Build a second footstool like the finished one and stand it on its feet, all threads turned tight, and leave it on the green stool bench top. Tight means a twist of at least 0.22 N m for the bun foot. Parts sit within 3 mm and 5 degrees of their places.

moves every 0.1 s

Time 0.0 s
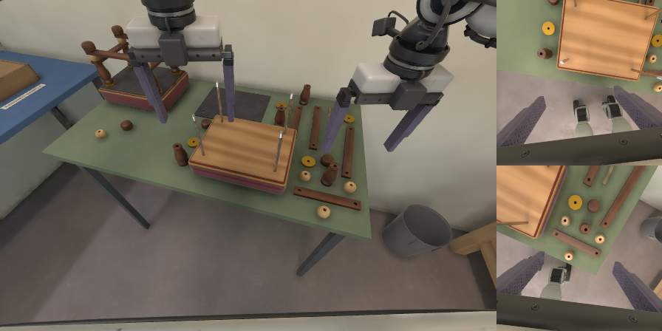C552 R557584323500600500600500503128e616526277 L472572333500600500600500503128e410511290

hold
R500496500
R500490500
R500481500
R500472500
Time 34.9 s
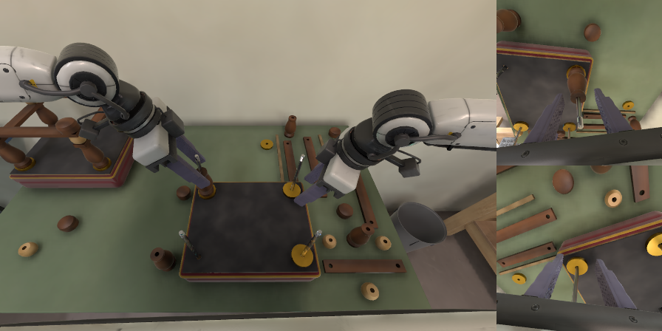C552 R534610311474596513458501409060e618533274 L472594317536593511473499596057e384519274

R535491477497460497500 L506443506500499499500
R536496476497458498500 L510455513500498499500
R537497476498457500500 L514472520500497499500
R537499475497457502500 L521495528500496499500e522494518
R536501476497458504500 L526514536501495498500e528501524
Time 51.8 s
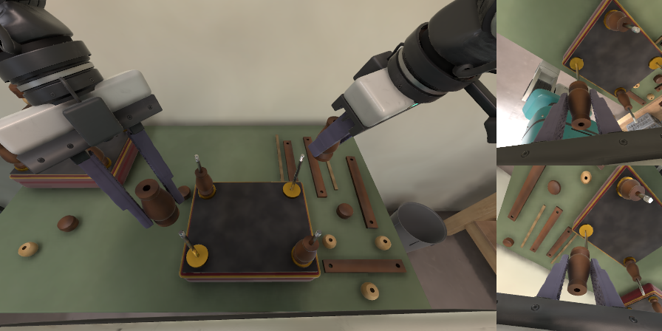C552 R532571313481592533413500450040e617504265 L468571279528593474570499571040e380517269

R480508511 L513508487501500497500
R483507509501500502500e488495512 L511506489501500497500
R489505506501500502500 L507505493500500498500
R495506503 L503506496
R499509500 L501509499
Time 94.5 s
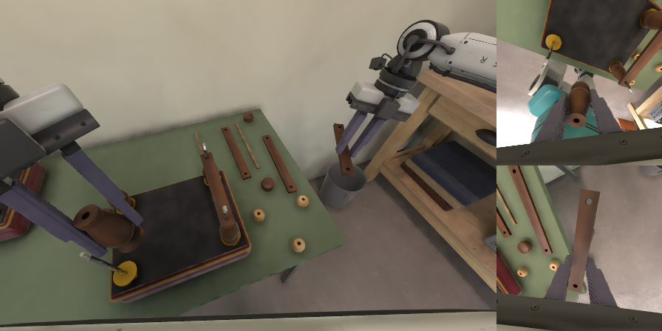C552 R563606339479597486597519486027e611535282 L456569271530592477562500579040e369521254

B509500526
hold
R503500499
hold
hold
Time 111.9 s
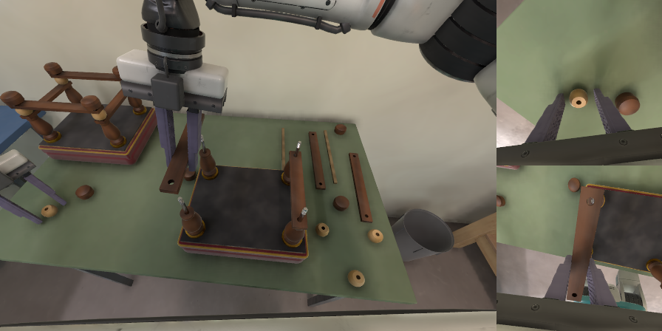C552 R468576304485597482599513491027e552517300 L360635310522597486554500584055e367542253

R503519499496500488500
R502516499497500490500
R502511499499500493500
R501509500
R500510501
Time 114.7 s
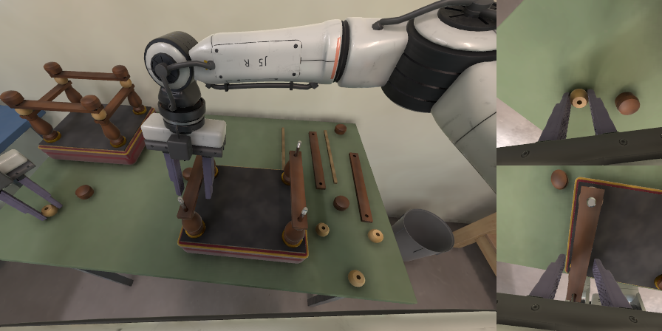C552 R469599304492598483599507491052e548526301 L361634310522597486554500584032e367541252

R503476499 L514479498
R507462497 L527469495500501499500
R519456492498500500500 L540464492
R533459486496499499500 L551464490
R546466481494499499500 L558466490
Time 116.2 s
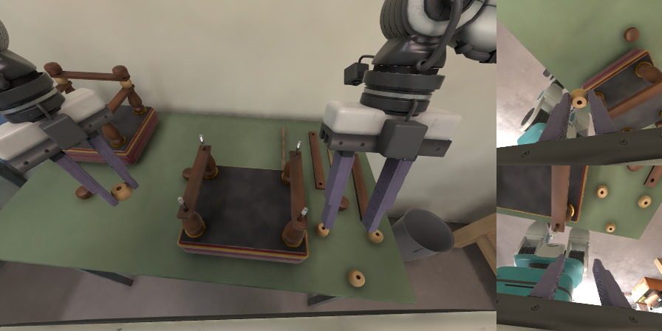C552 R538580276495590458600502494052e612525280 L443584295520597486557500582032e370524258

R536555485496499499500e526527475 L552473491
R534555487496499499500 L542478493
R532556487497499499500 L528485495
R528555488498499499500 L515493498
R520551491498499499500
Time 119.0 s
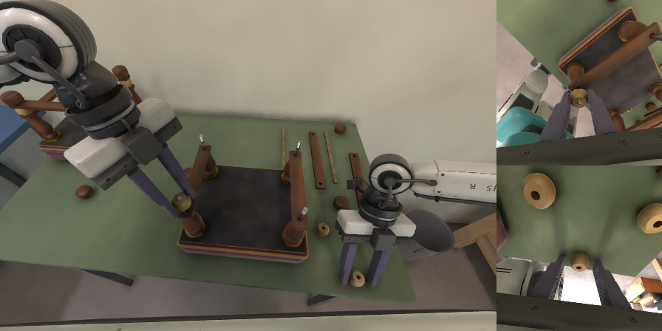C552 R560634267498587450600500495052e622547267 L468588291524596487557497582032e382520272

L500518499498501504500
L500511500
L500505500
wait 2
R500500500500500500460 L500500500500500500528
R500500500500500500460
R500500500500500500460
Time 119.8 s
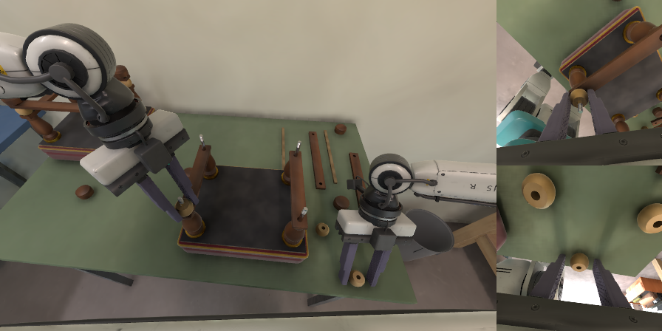C552 R560634267498587450600500495052e623547267 L468592291521597486558499581032e383522275

hold
hold
R500500500500500500467
hold
hold
R499496501 L499496500
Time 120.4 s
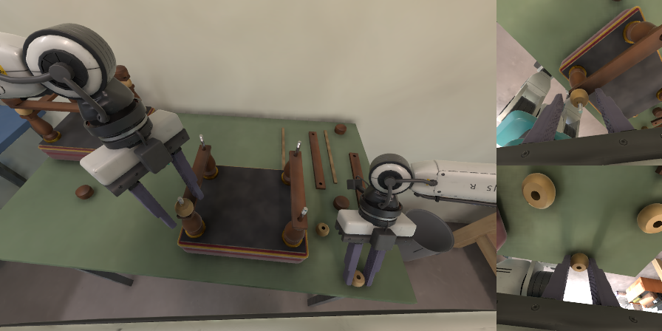C552 R560634267498587450600500495032e623547267 L468592291521597486558499581060e383522275

R498489502 L498489501
R495477505500501500500 L492480503
R489463509 L484472505500499501500
R483452513 L473477509501499502500
R477447519499501500500e487480520 L461492514502500503500e484500480
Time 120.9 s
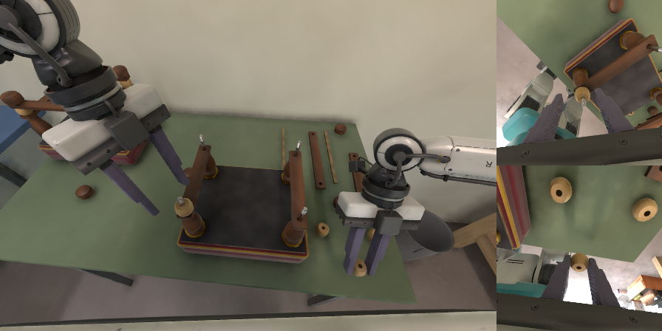C552 R555619271497587451600500494032e621543270 L461581293520597487557499582060e380519270

R473445523e482478525 L451509519502500504500e481506477
R471444524499501500500e478479526 L445521521502499504500
R470445524e475479526 L442527521502499504500
R470446525500501500500e472476525 L441529522503499505500
R470450525e470476523 L441530522503499505500
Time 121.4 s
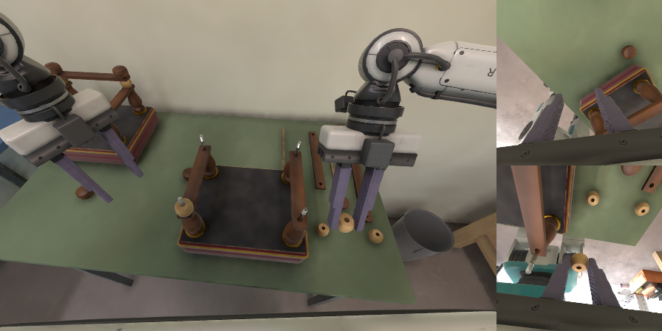C552 R540589284497587450600500493032e609530283 L432592304514599491556500583060e370526257

R470457525499502501500 L442529522503499505500
R475468520 L442529522503499505500
R483480514500501500500 L442529522503500505500
R490490508 L442529522503500505500
L442530523504499505500
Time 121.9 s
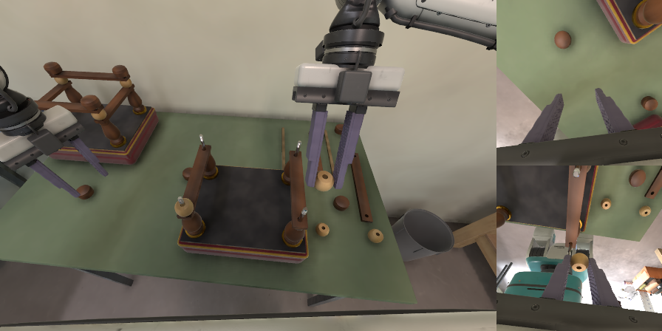C552 R529573293496586450600500491032e597523291 L400608316506600495556501583060e366532250

L447531521504499504500
L455533518503499504500e503504506
L467529514e503504508
L481521509502500502500
L492513505
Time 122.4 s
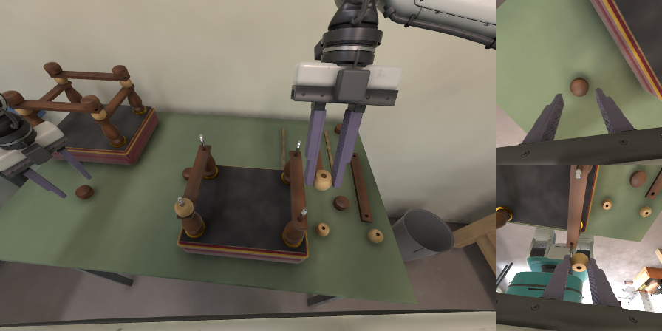C552 R529573293495586450600500491032e597523291 L378623323501600499554500584060e367536253

L498505503
hold
hold
hold
hold
R497501497 L500504500
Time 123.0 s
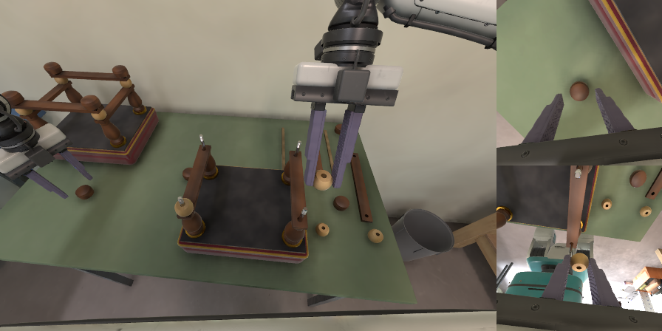C552 R529573293495586450600500491032e597523291 L377625324500600500555500584060e367536253

R494503492501500501500 L500510500
R490506486501500503500 L500518500
R488508482501500503500 L500523500
R489507485501500502500 L500519501
R492505490500500502500 L500513501
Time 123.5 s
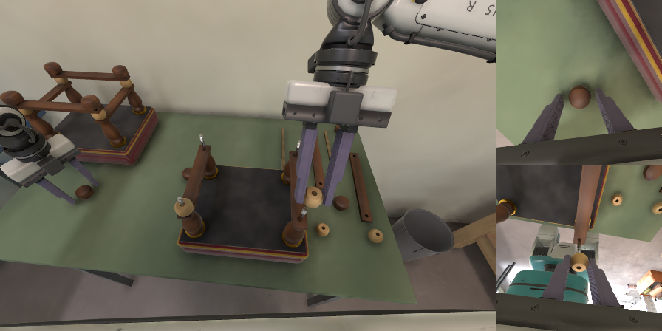C552 R524576287493587452600503491032e598525291 L377633324500600500555500584060e368539255

R496506495 L500506500
R500509498
R501511499 L500500500
R501512500e502501499
R501512500e500501500
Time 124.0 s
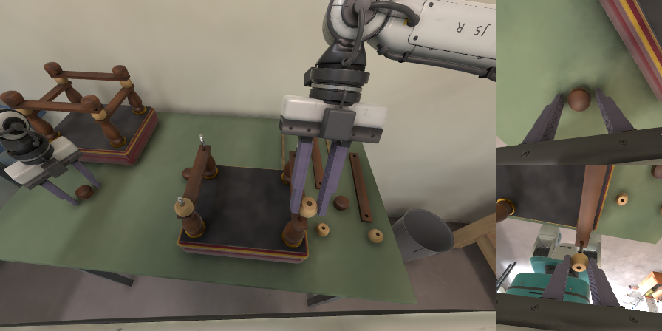C552 R523580285491587451599505491032e599527291 L377635325500600500555500584060e368539256

R501512500500500499500
R500517500500500497500
R500520501499500496500
R500517501499500497500
R500511500
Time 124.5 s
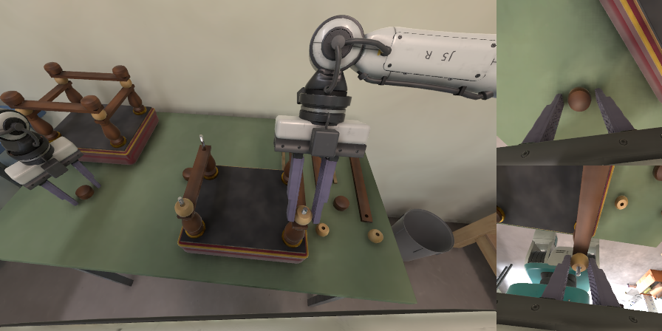C552 R523589285495586450600501491032e596530292 L377636325500600500554500584060e368539256

R500505500
R500501500500500500500
hold
hold
R500500500500500500515
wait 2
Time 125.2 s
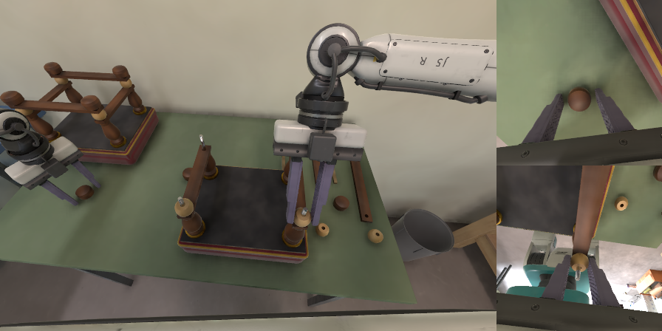C552 R523591285495587450600500490038e596531292 L377635325500600500555500584060e368539256

hold
hold
hold
R500496500
R500489501
R503478503
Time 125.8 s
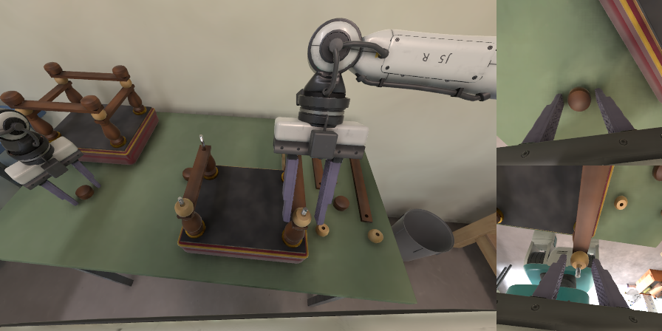C552 R523589285495587450600500490047e596530292 L377635325500600500555500584060e368539256

R506466505501500500500
R513466510502500499500
R521476516503501499500e511486491
R530494523504501499500e517494488
R538514530505501499500e520504487
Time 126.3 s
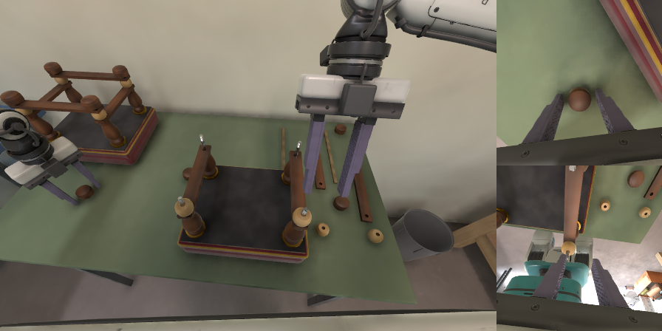C552 R532576292495589455599500489047e601523288 L377635325500600500555500584060e368539256

R543528534506501499500
R543536534506501499500
R542540533506501499500
R542541533507501499500
R542541534507502499500
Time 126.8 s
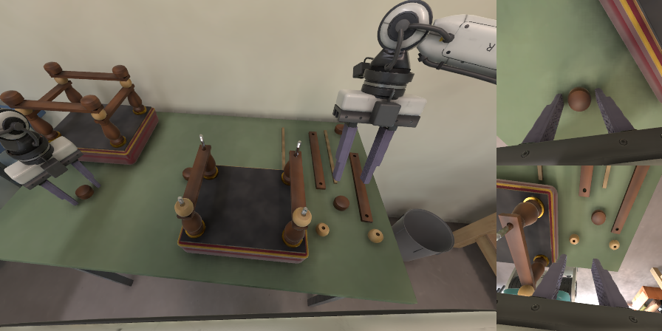C552 R555595310495593464599500487047e612532281 L377635325500600500555500584060e368539256

R542541534507502499500
R542541533507501498500e506510494
R541541533507501498500e502510498
R537541531507501499500e500512500 L500500500
R531541526506501499500
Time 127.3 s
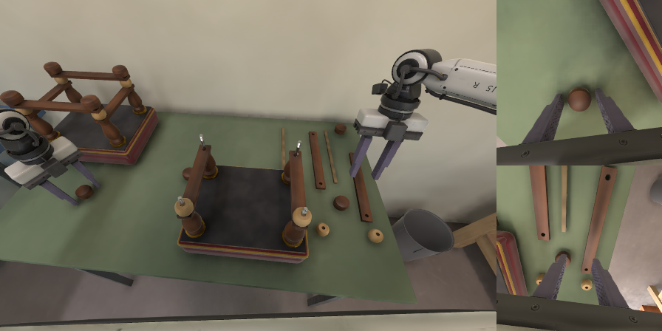C552 R578617328496597475599500484047e614539279 L377635325500600500555500584060e368539256

R522534518505501499500
R512524511
R505514506
hold
R499501501501500500500
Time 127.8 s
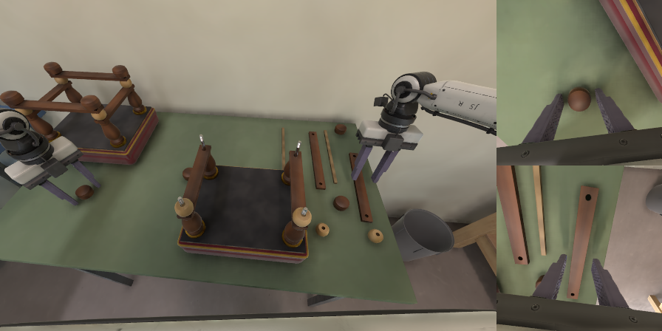C552 R585629333497598479599500483047e613543280 L377635325500600500554500584060e368539256

hold
hold
R500506500
R500513500
R500516500
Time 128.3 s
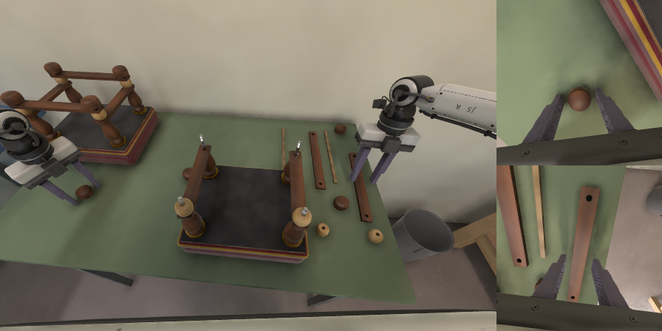C552 R584631334496598479599500483047e612544280 L377635325500600500555500584060e368539256

R499515500
R499509500
hold
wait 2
R500500500500500500460
R500500500500500500460
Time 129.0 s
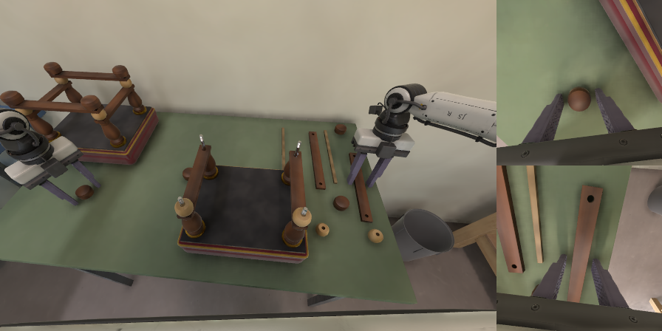C552 R584635334496598479599500483047e612546281 L377635325500600500555500584060e368539256

R500500500500500500460
hold
R500500500500500500471
hold
R499496499
R498489498500501500500
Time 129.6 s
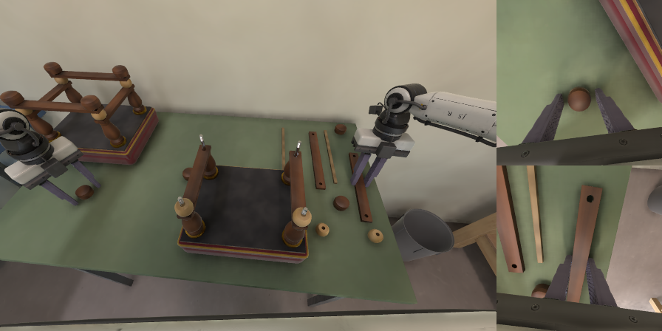C552 R584635333496598479599500483027e612546280 L377635325500600500555500584060e368539256

R493476496501503500500
R486463492501507499500
R478453488501511499500
R470447483501514500500
R466446480500516500500e506478493 Le500499500
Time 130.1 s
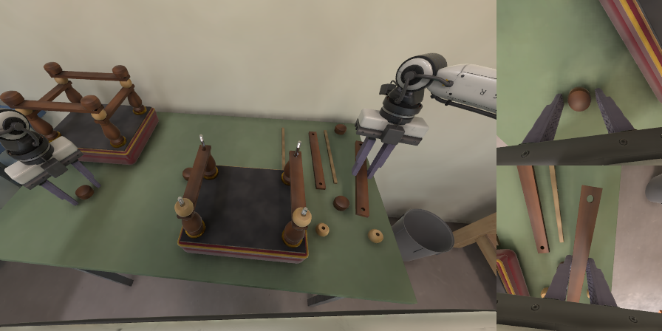C552 R574614328495598483595500468027e617538276 L377635325500600500554500584060e368539256

R464446479500517499500
R463446478500518499500
R462446478500518500500
R461448477500518501500
R458451476500520501500e492478505
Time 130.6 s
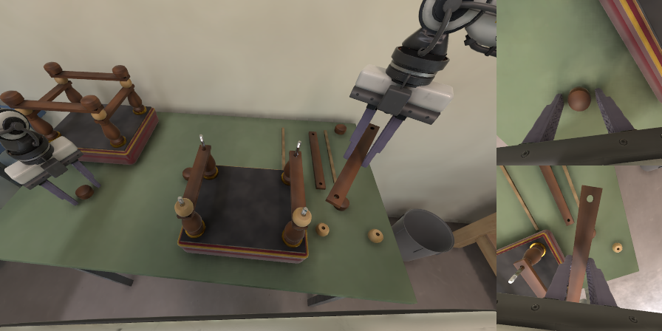C552 R556587318492599487581499441027e617527275 L377635325500600500555500584060e368539256

R453461474500522501500e487475508
R447475470500525501500
R442488467500528501500
R440497466500529502500
R440501466500529503500
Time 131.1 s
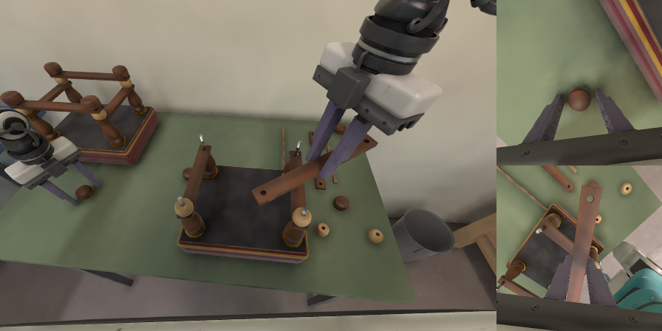C552 R526573300486599495541501409027e606515282 L377635325500600500554500584060e368539256

R440503466499529504500e464480518
R443503469499527504500e461478516
R450503473499523504500e461480513
R462503479498518504500e468485508
R475502486499512503500e478491505
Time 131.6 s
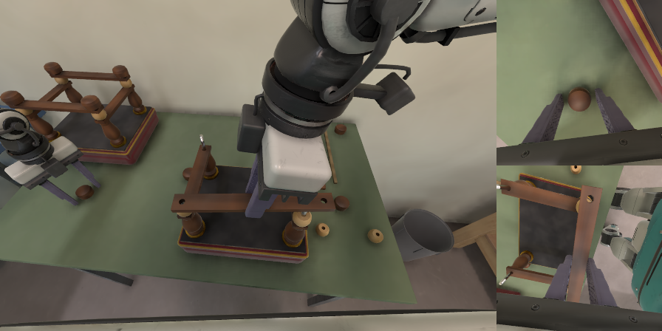C552 R500574285481598501499501400027e586504290 L377635325500600500554500584060e369539256

R486500493499506502500e488496503
hold
R499500500
hold
hold
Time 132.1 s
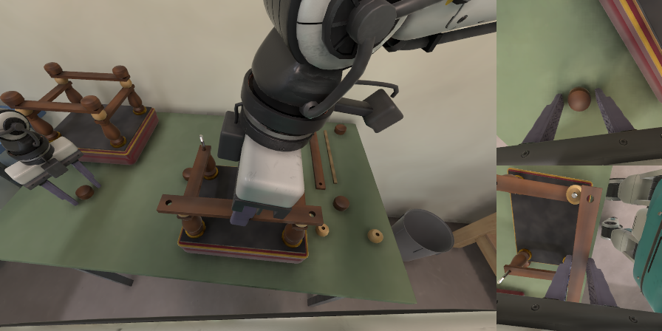C552 R495574282479598502491500400027e583503291 L377636325500600500555500584060e368539256

R500502506502500498500
R501505513504500497500
R502506516505500497500
R502506515505500497500
R501507508
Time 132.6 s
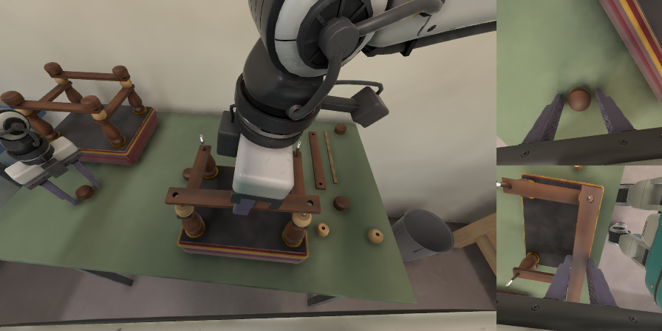C552 R496577288484598508491507401027e581503291 L377635325500600500555500584060e368539256

R499509502
R499511499
R499512499
R499512499
R499512499
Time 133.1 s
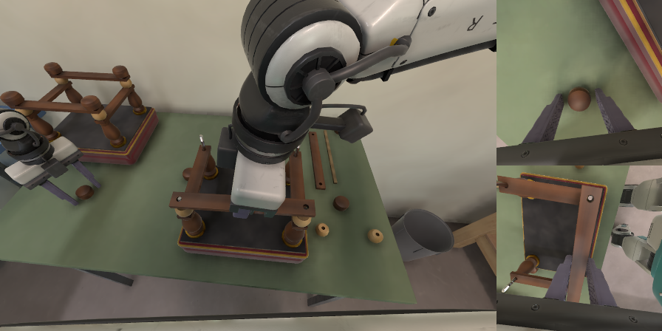C552 R495583288484598509491508401027e579505293 L377635325500600500555500584060e368539256

R500510499499500502500
R500507499498500503500
R501504500496500504500
R501504500494500503500
hold
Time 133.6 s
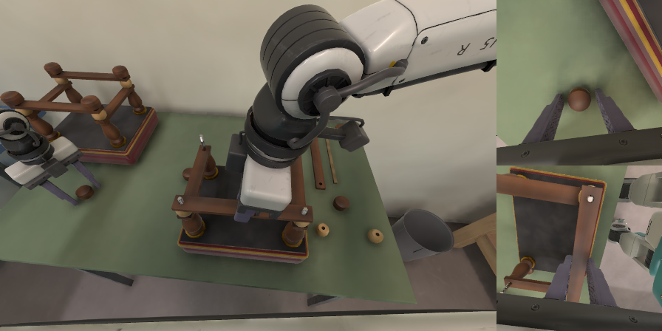C552 R495586288479598503491501400027e583510293 L377635325500600500555500584060e368539256

R500501501499500500500
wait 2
R500501501500500500525 L500500500500500500460
L500500500500500500460
L500500500500500500460
hold
L500500500500500500460
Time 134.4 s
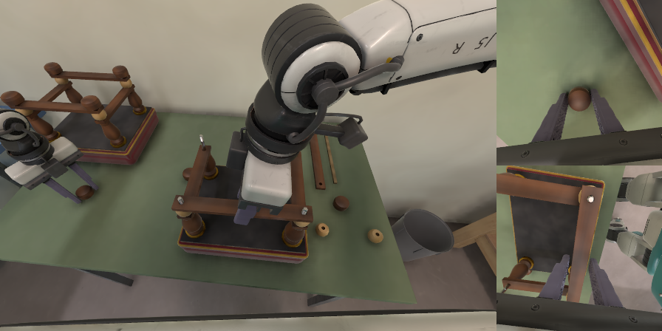C552 R496587289479598502491500400037e584511294 L377635325500600500555500584044e368539256

L500500500500500500490
R502496500 L501497500500500500490
R505490500500498499500 L504491499500500500490
R515481500500493499500 L511481497
R529474501500487499500 L520471493
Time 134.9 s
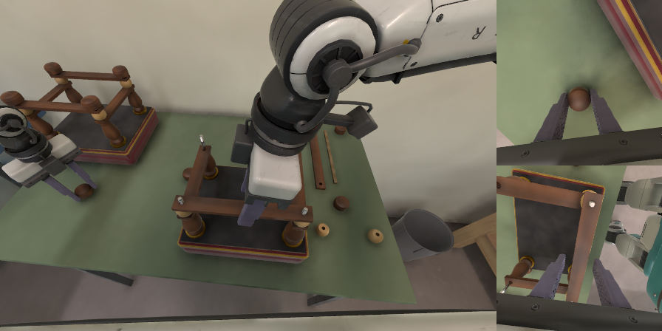C552 R499582289480598501496500400052e587509292 L380631324500600500554500584040e368538254

R545477502500480498500e542502479 L531464489
R559488502500473498500e551512473 L542464485
R565505502499470498500e552524471 L548465483499501500500
R565522502499470498500e547531470 L551466482
R561535502499471499500e541533468 L552468482
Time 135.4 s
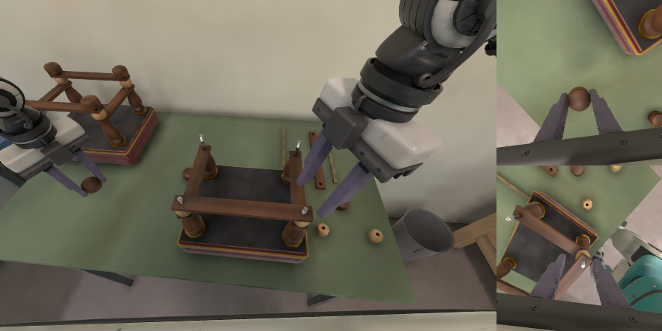C552 R529580290483598492543500409052e613518277 L402612316499600501555500583040e366532251

R558542502498473499500e534531468 L552468482499501499500
R556544502498474500500 L552468482
R555545502499475500500 L552468482e511483519
R555545502499475501500 L552468481500501500500
R554545503498475501500 L552468481
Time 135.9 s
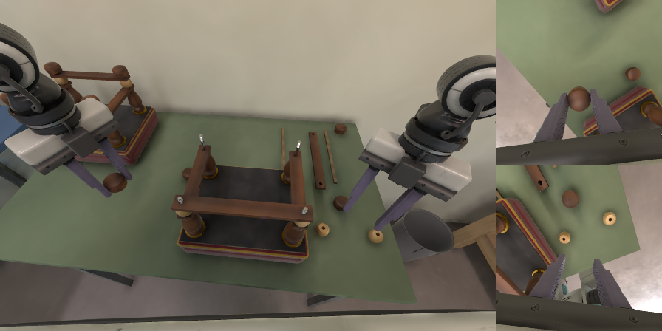C552 R560603291488598482580499440052e628533259 L430594306499600501556500583040e371525259

R549545502498477501500 L552468482499501499500
R541543502499481501500 L552468483
R530535502499486501500 L549471483e529475526
R518524501500491501500 L545475484e529475522
R509514501501495500500 L535481488500501499500
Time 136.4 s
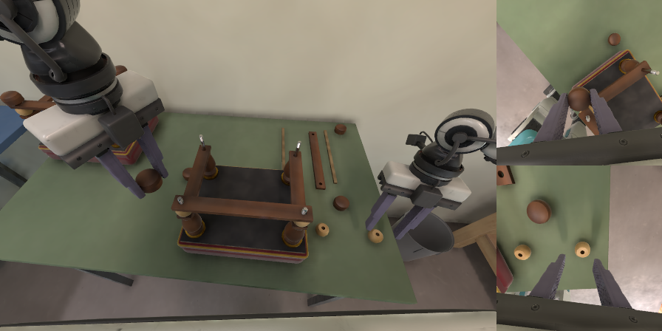C552 R579623292491597475594500467052e631539252 L455579297499600501557500582040e386512274

L523487492
L512493496
R499499501500500500500
hold
hold
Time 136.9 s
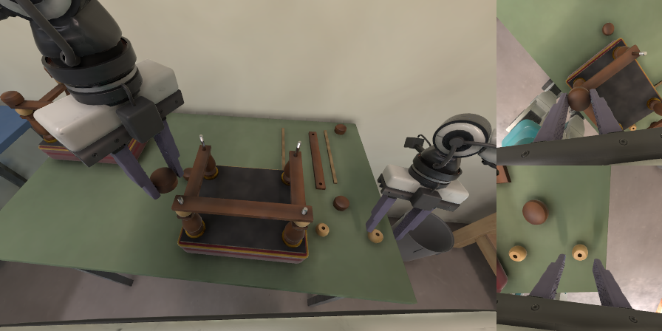C552 R580625292492597476595500469052e631539252 L464574294500600501558500582040e390509277

hold
R500504500 L504504497500500501500
R500510500 L508508494501500502500
R500517499 L510509493502500503500
R500521499 L509508494
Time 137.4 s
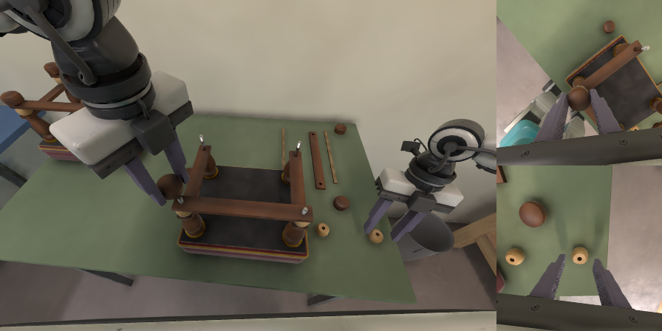C552 R580629292492597475595500469052e631540253 L466577292497600502558500582040e394508279

R500518500 L506507496501500501500
R500513500 L502507499
L500507500
L500507500
R500500500 L500507500
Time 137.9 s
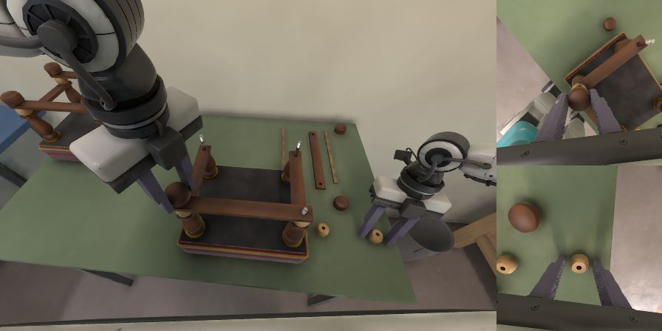C552 R580635292492597475595500469052e630542255 L468581291496600503557500582040e396509281

L500506500
L500504500
hold
hold
R500500500500500500460 L500501500500500500520
R500500500500500500460
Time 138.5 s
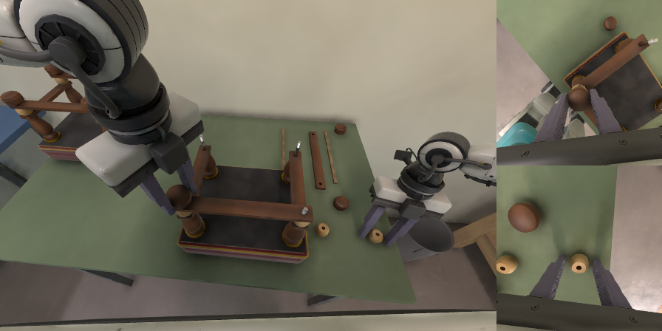C552 R580635292492597476595500469052e630542255 L468583291496600503557500582040e396510281

R500500500500500500460
hold
hold
R500500500500500500467 L500499500
hold
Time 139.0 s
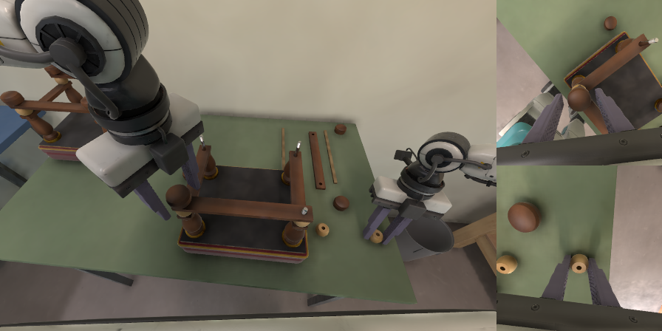C552 R580635292492597476595500469032e630542254 L468583291496600503557500582060e396510281

hold
R499496501 L500496501
R497489503 L500488501
R492478506e498492506 L498477505499501500500
R485466511 L496466511499502500500e499486492
